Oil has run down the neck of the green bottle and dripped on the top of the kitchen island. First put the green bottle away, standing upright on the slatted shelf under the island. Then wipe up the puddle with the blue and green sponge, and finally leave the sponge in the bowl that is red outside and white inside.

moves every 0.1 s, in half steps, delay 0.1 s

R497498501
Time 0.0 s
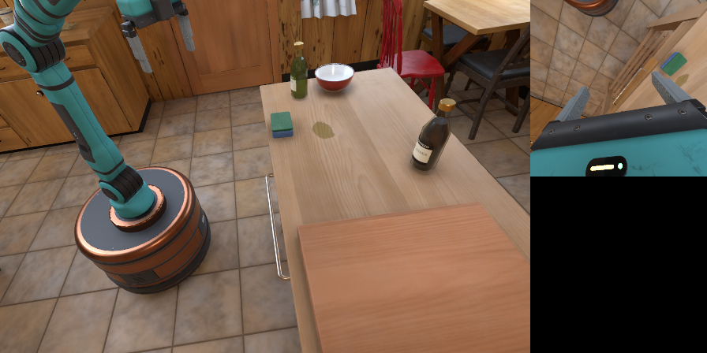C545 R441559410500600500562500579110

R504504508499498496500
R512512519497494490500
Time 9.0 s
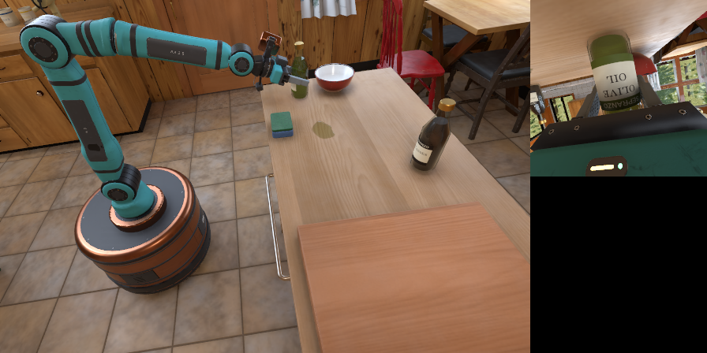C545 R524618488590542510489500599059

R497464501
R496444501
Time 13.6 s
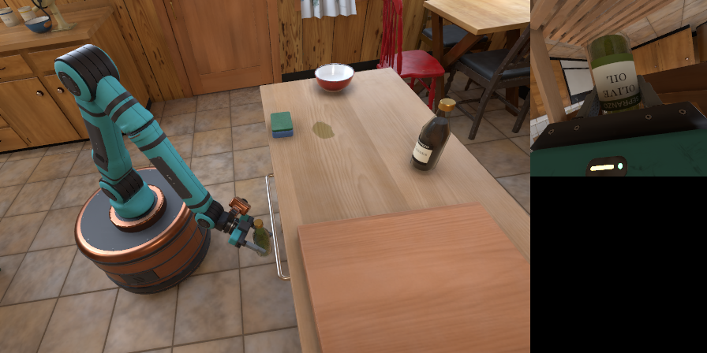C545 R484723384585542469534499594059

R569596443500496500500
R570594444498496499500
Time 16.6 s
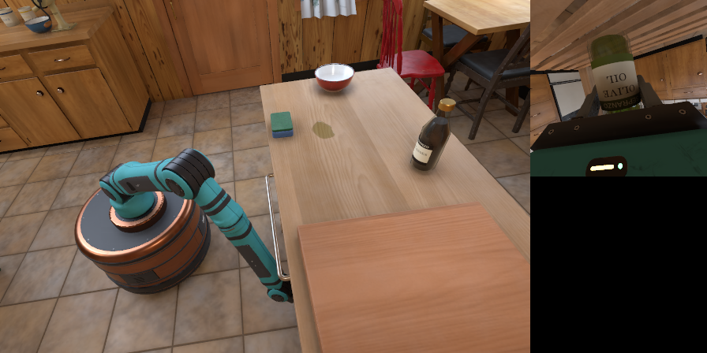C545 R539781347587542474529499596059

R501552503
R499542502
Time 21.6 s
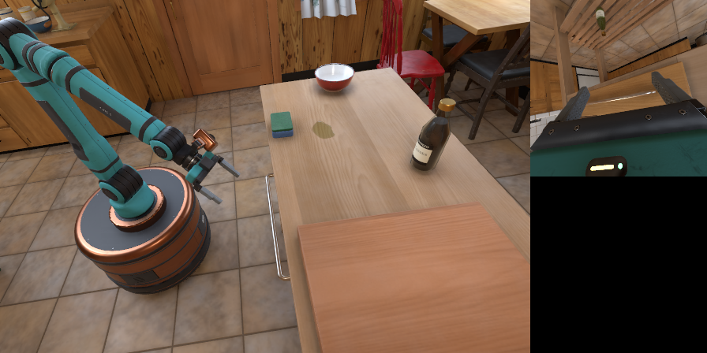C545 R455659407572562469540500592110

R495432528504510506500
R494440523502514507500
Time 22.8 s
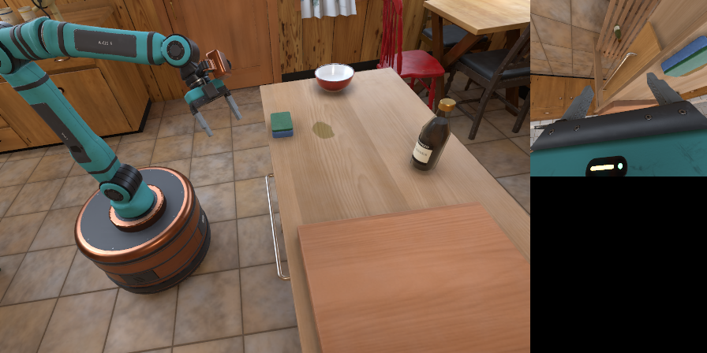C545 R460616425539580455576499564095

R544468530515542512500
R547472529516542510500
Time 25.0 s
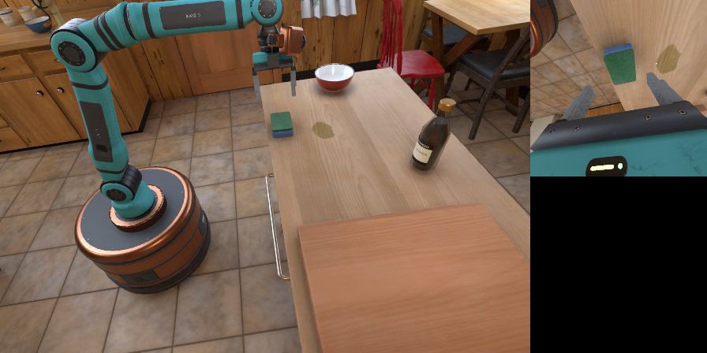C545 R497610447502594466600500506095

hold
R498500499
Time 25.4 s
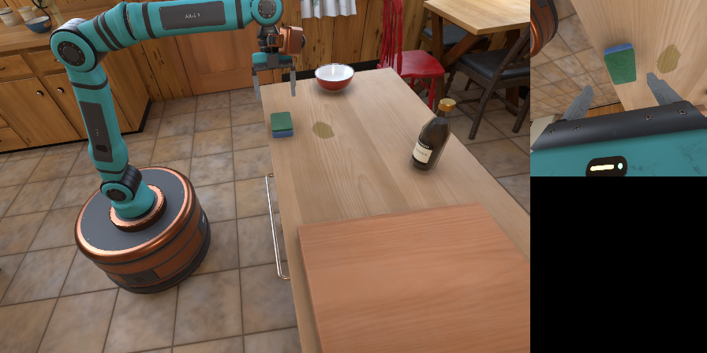C545 R497611447502594466600500506095

R508550482
R509564475
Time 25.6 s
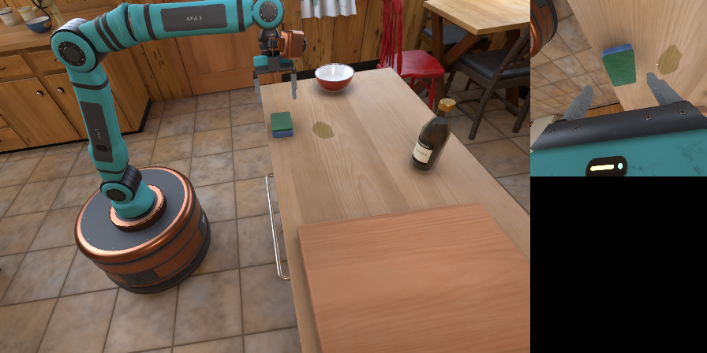C545 R498615445502594466600500505095

R505566474
R502558477
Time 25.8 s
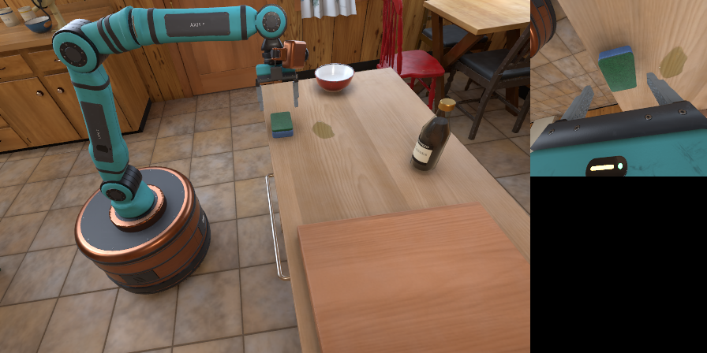C545 R499620444502594466600500505095

R498546482
R496538486
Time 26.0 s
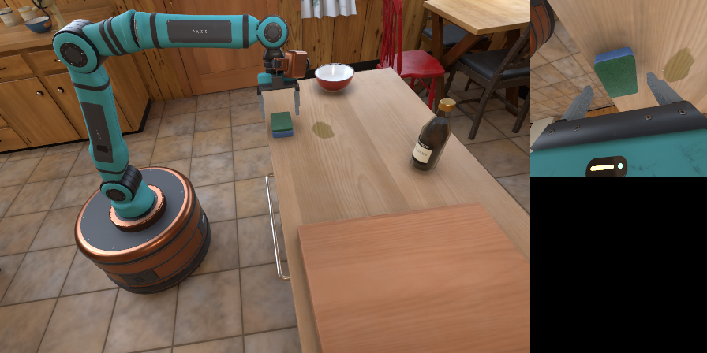C545 R499625442502594466600500505095

R498530489500500500500
R497526490
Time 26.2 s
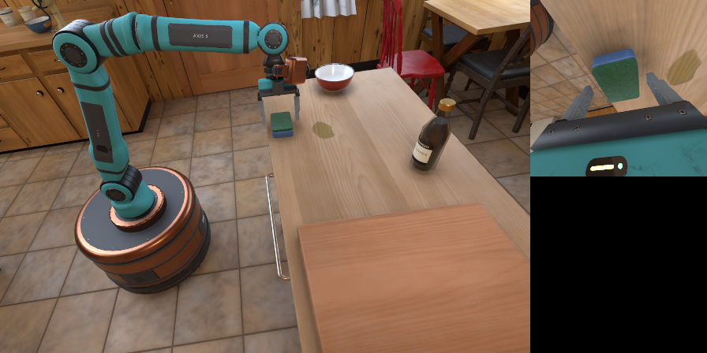C545 R499628441502594466600500505095

R498516493
hold
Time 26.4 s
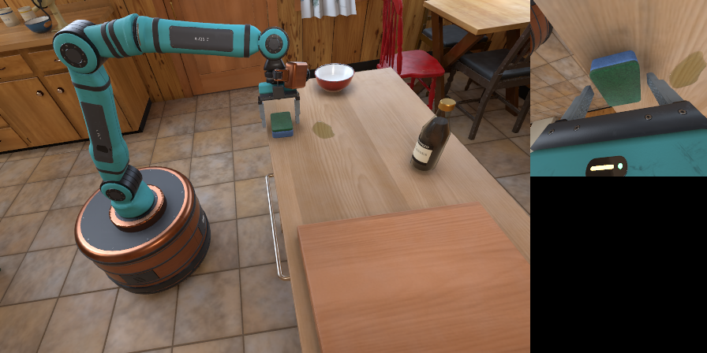C545 R499631440501594466600500505095

hold
R498496499500500500460
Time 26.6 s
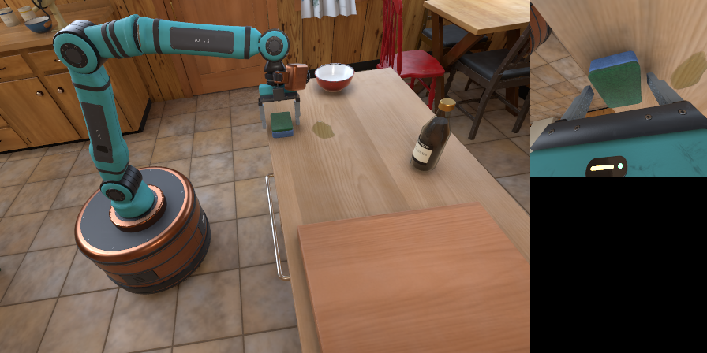C545 R499632440502594466600500505095

R498496499500500500460
R498496499500500500460
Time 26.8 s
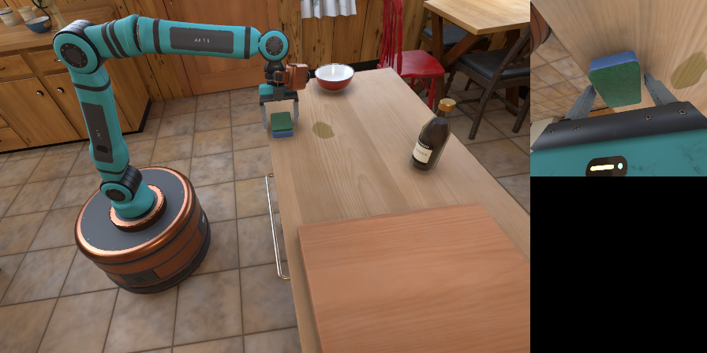C545 R499631439501594466600500505075

R496496499500500500473
hold
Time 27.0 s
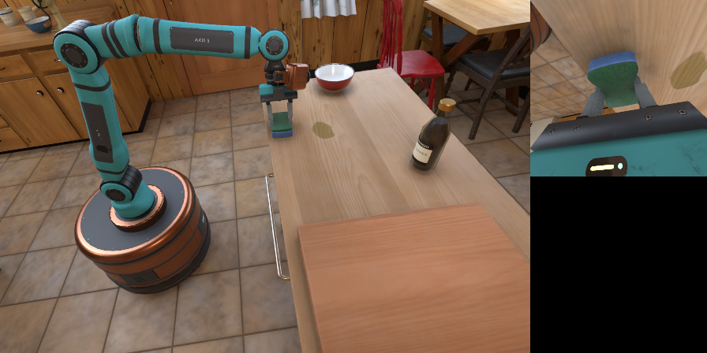C545 R499631439501594466600500505040

R498500499500500500496
hold
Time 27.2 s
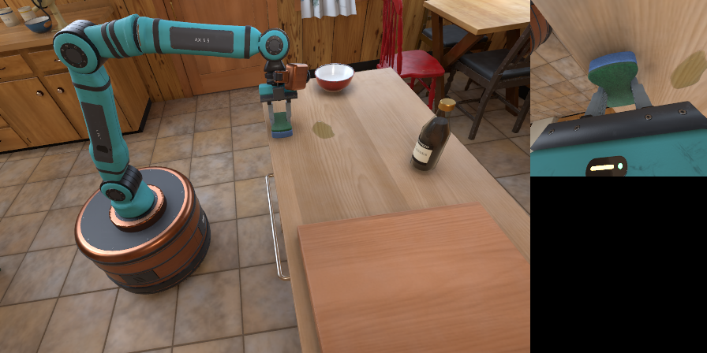C545 R499631439501594466600500505038

hold
R498494499500500500503
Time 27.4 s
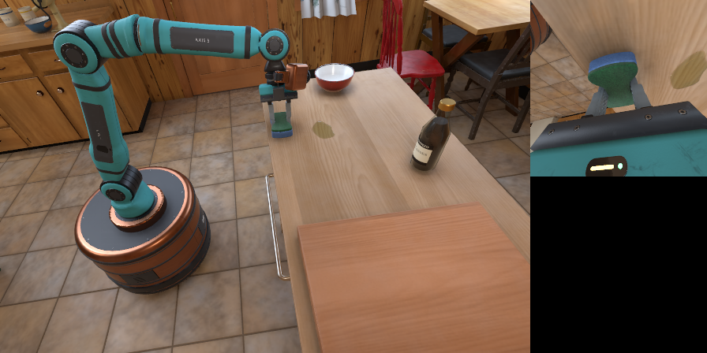C545 R499631439501594466600500505038

R500476500
R505456498
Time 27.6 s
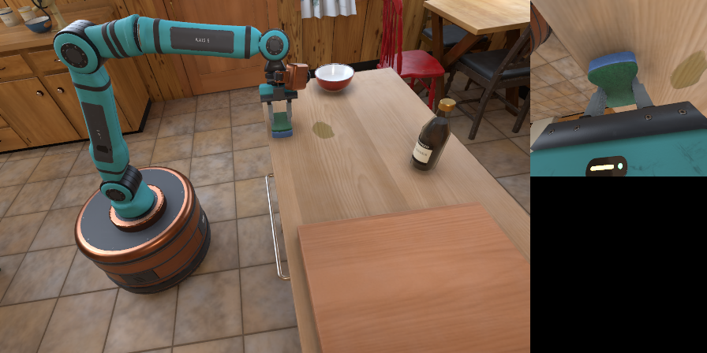C545 R500631439501594466600500505042

R514444496501500498497
R522450493
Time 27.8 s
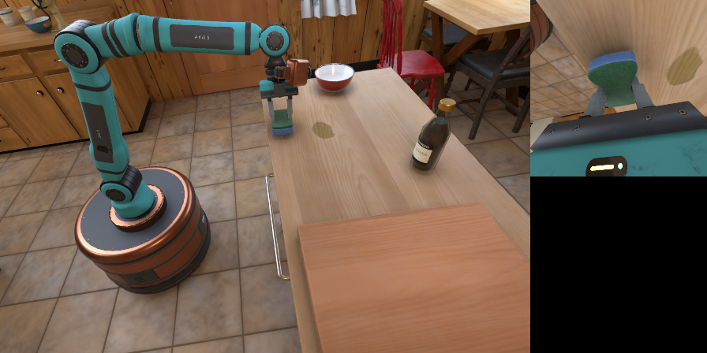C545 R501626439501594466600500505041

R519466494
hold
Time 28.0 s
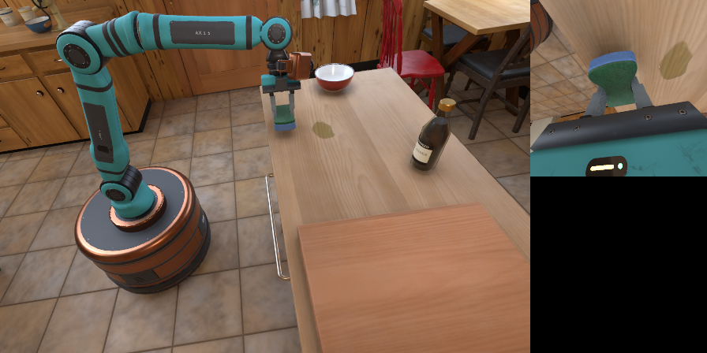C545 R503623438502594466600500505041

hold
R496496501
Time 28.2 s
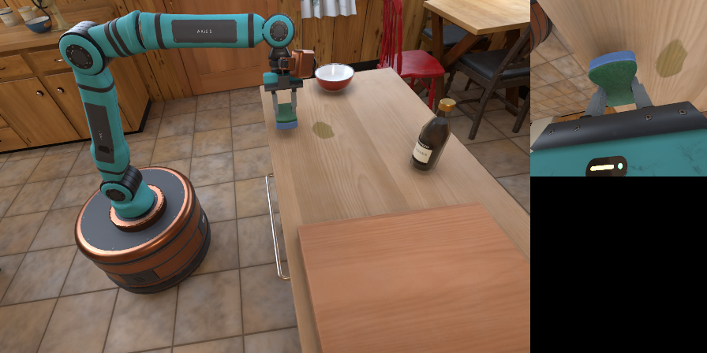C545 R503622438502594466600500505041

hold
hold
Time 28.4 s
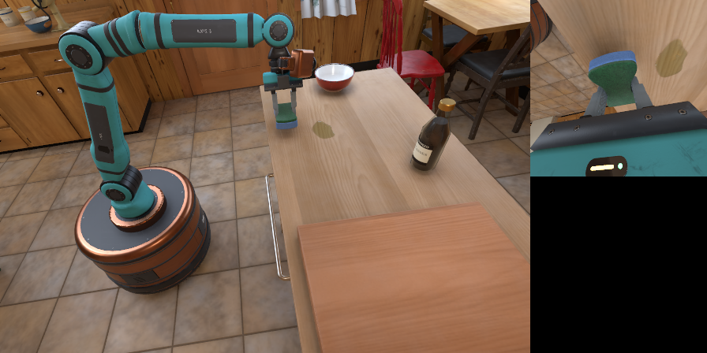C545 R503622438502594466600500505041

hold
R512498502500492500500
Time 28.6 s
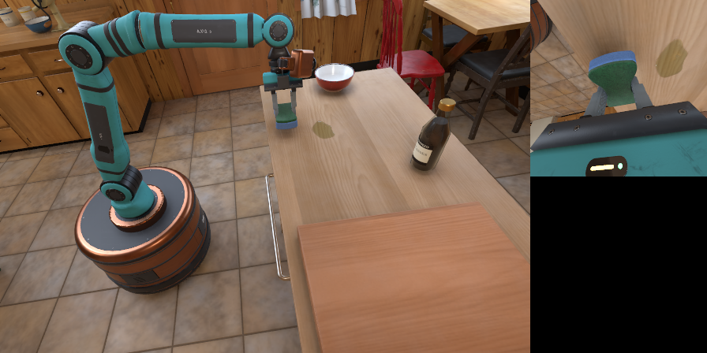C545 R503622438502594466600500505041

R528502505500484500500
R552506510500472500500
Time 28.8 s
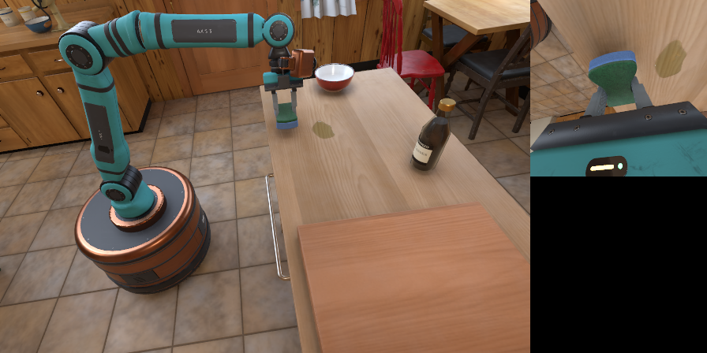C545 R504622439503594466600500507041

R568510511500464500500
R578508513500458500500
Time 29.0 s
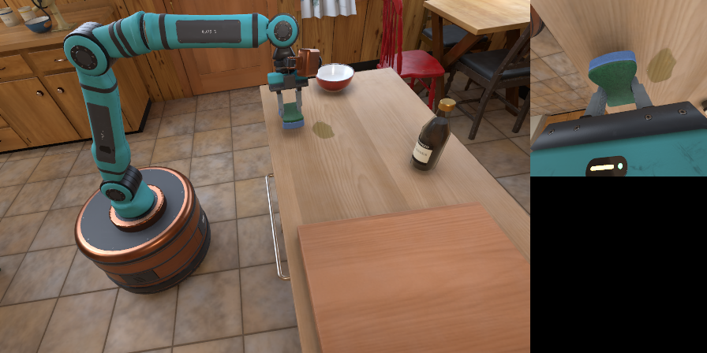C545 R511623440506594466598500518041

R582508514500456500500
R581506516500456500500
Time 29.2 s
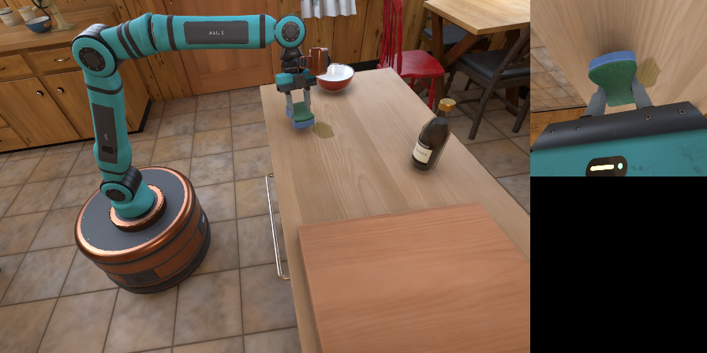C545 R516624441509594467596501528041

R579504517501456498500
R577500516501456498500
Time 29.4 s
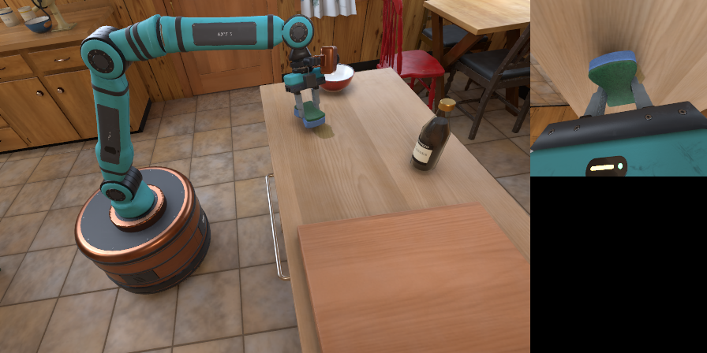C545 R524625442513594469591501541041

R574498518501456498500
R571496516501456498500
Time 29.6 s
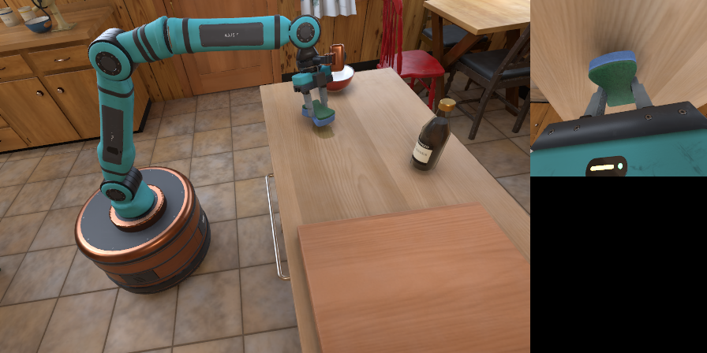C545 R533625444518594472583501555041

R564496516501456498500
R555496513501460498500
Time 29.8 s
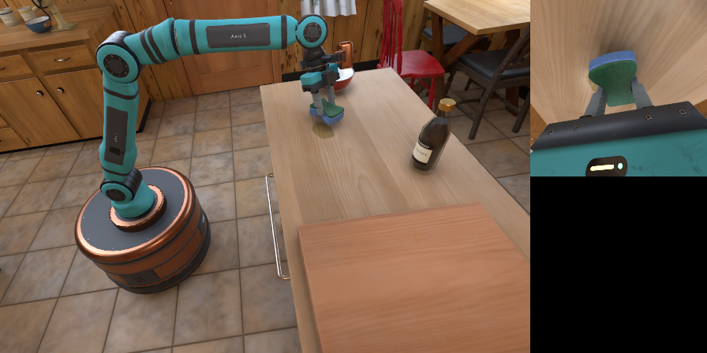C545 R537625445521594474577501564041

R545504510501466498500
R529520502501476498500
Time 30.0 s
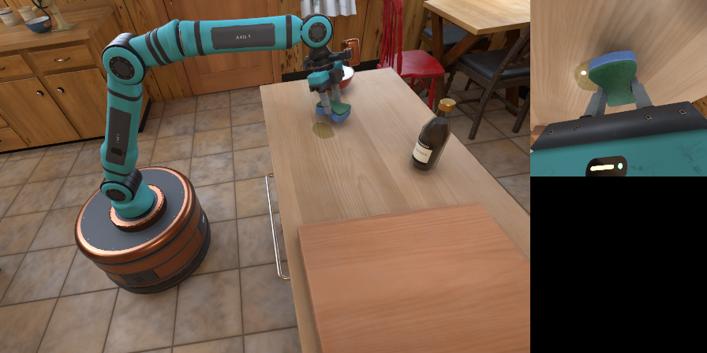C545 R543625447525594477567500574041

R513536494501484498500
R492540480
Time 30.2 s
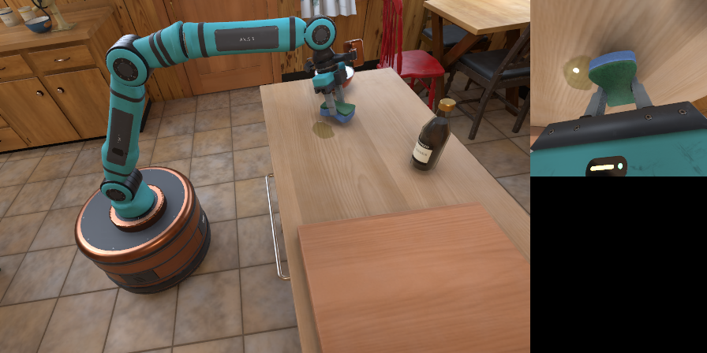C545 R545627446526594478563500577041

R477532469
R464516458500500500500
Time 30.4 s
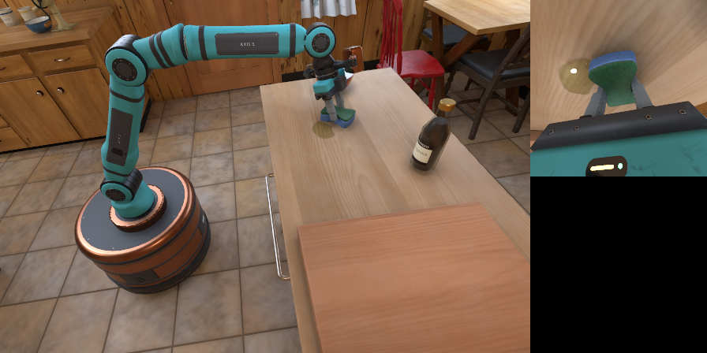C545 R545631445527594479562500579041

R458508451500500500496
R457504447499500502509
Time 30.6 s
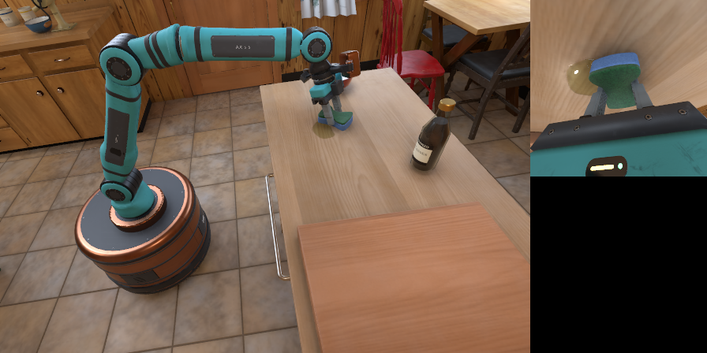C545 R542632442527594479561499579041

R456504444
R459504448
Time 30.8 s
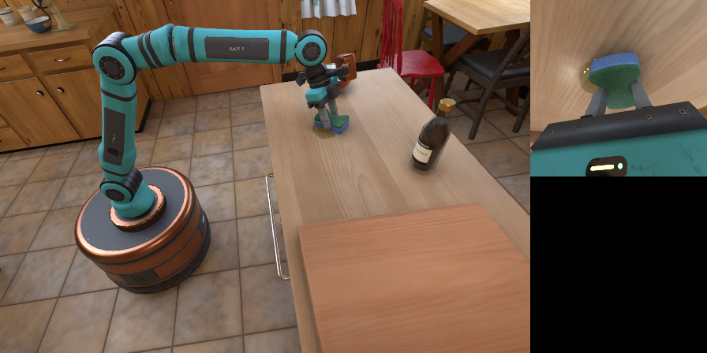C545 R538632437527594480561499579042

R470502464
R482502479
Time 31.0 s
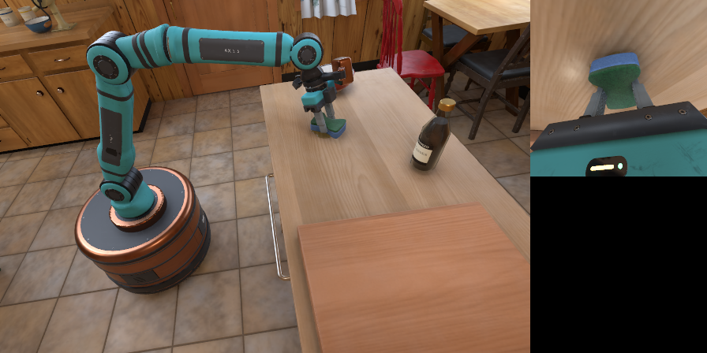C545 R535632433527594480561499579042

hold
hold
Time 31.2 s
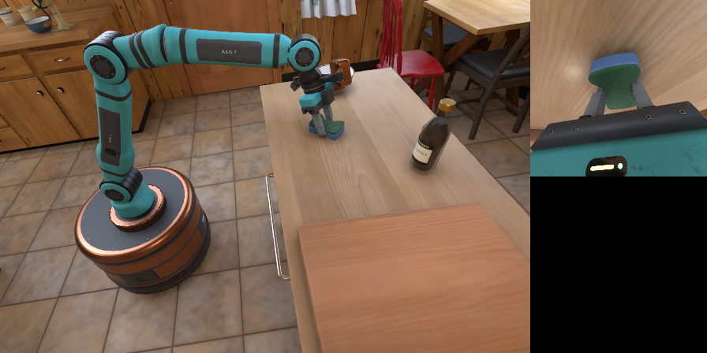C545 R534632432527594480561499579042

R497496501500500500500
hold
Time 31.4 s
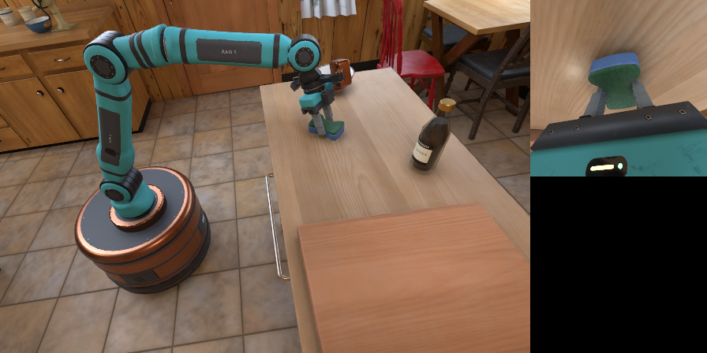C545 R534632431527594480561500579042

hold
hold
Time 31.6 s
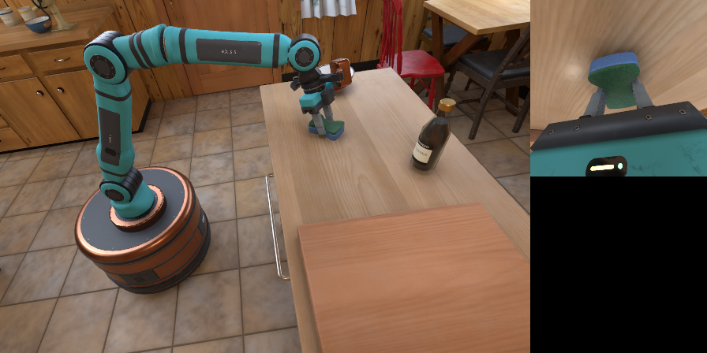C545 R534632431527594480561499579042

R496498499
R493500495
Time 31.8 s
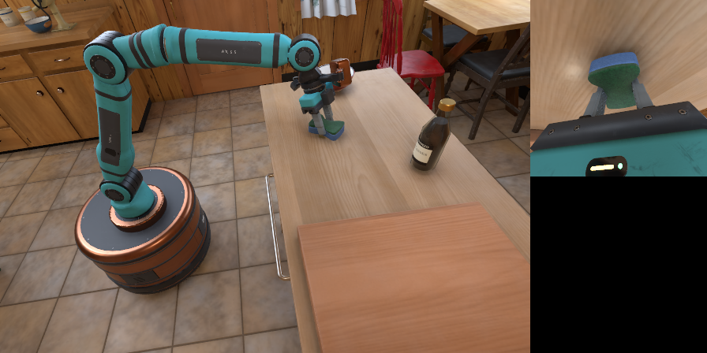C545 R534632431527594480561499579042

R486504487
R477506475497502501500
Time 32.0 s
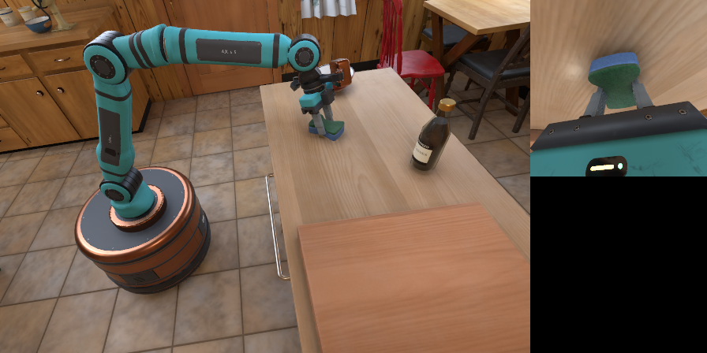C545 R534632431527594480561499579042

R467504461
R458504456
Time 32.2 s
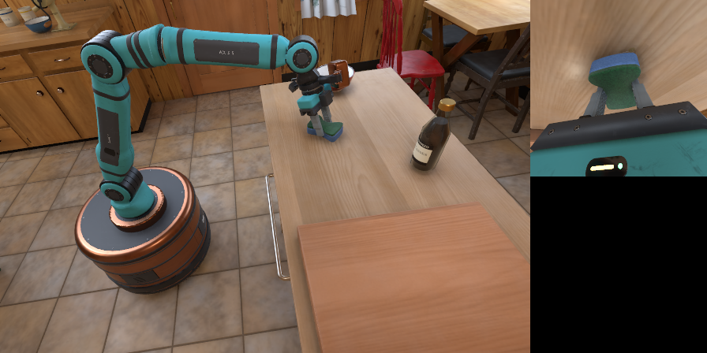C545 R532632429527594479562500579042

R449504463
R452502485
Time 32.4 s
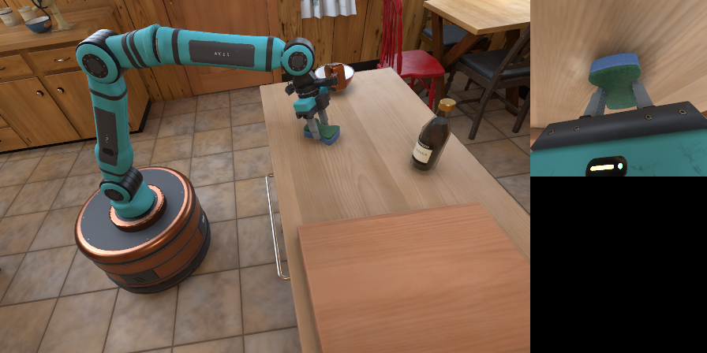C545 R528632425527594479562500579042

R467502516
R491504539499500502500
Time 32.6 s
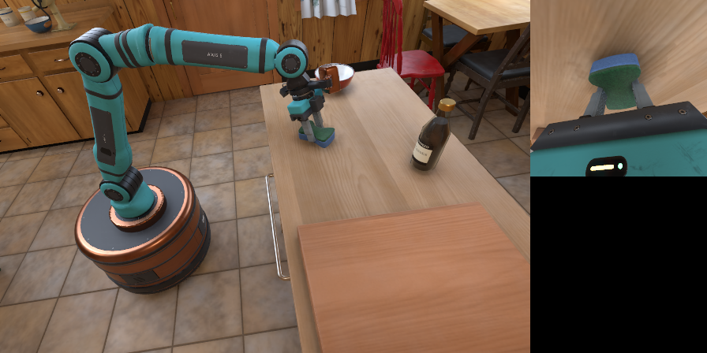C545 R524632425527594479562500579042

R514502551
R529502557
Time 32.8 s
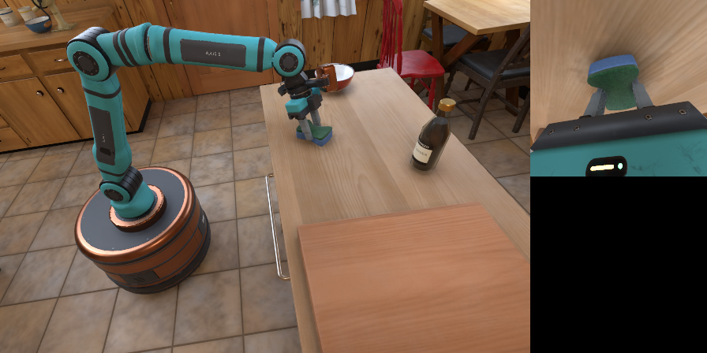C545 R525633429527594478562500579042

R536502555
R538502554
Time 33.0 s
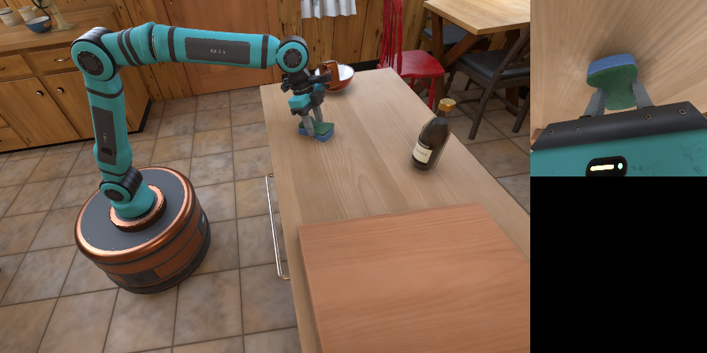C545 R528633433527594478562501579042

R540502554
R538496554
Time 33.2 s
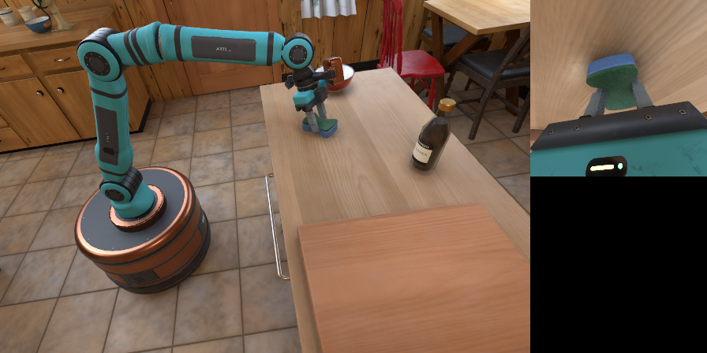C545 R531633437527594478562501579042

R535484550
R530464542
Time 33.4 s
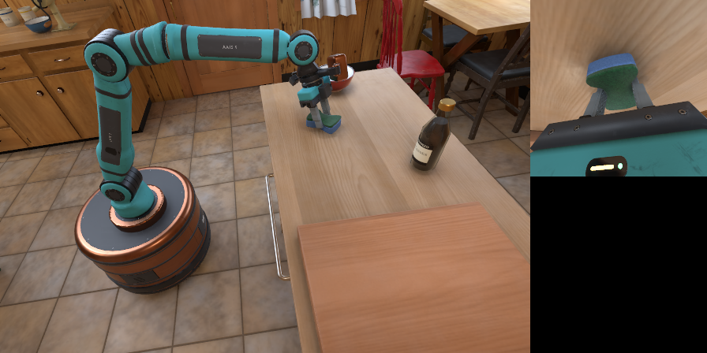C545 R534632441526594478562501579042

R521436531
R512420521
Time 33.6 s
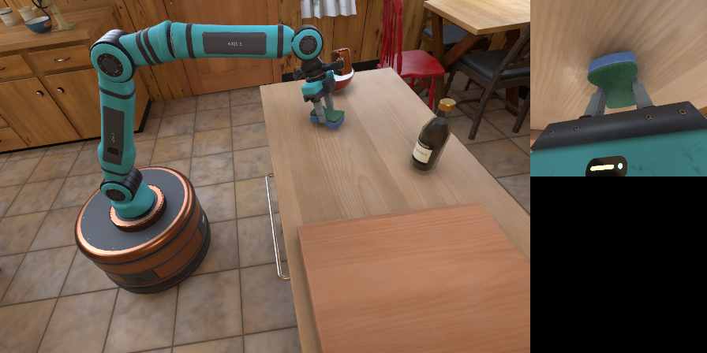C545 R537630445526594478562501579042

R506420513
R504438508
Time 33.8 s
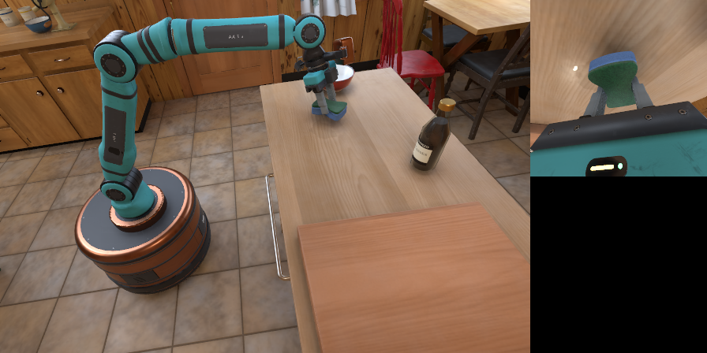C545 R538622447527594479562501579042

hold
R499484502
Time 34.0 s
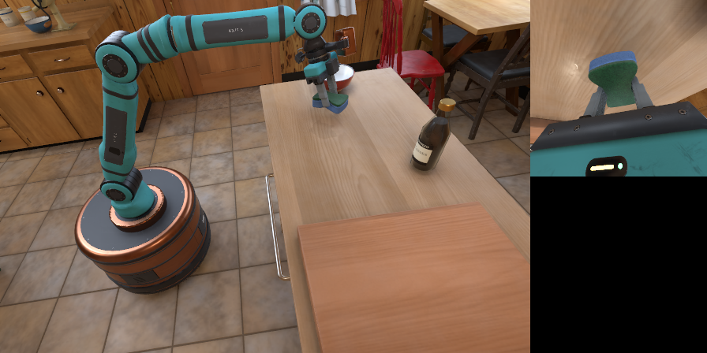C545 R539617447527594479562500579042

hold
hold
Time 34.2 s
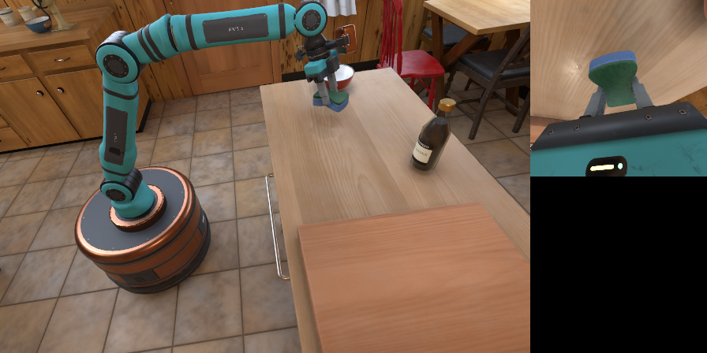C545 R539617447527594479562500579042

hold
R502490520500498500500
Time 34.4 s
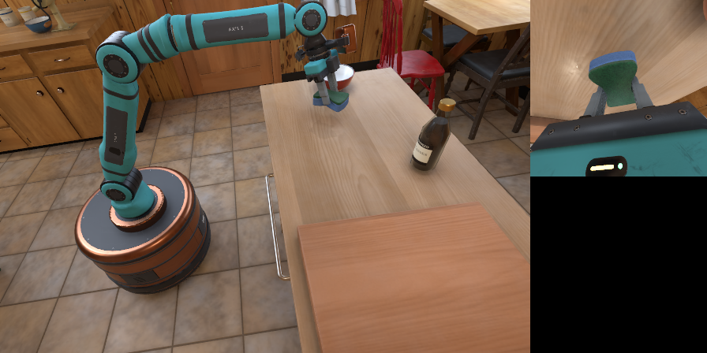C545 R539617447527594479562500579042

R506484544500496500500
R514474581501494498500
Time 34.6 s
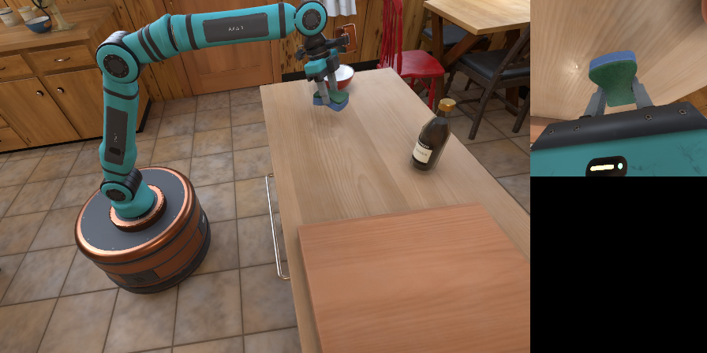C545 R539616449527594479561500579042

R518468606501492498500
R523464622501490498500
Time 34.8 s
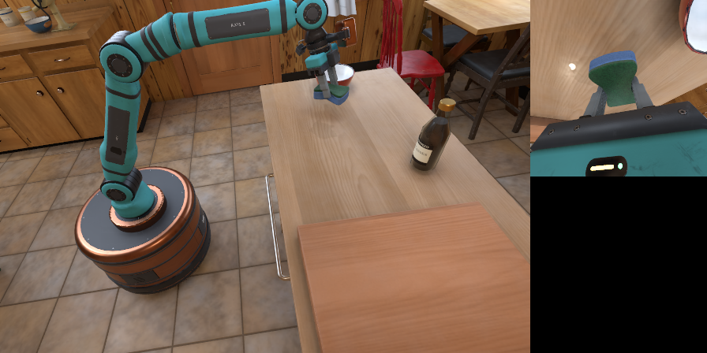C545 R541613459528594480559500580042

R525470629500490500500
R525478629500490500500
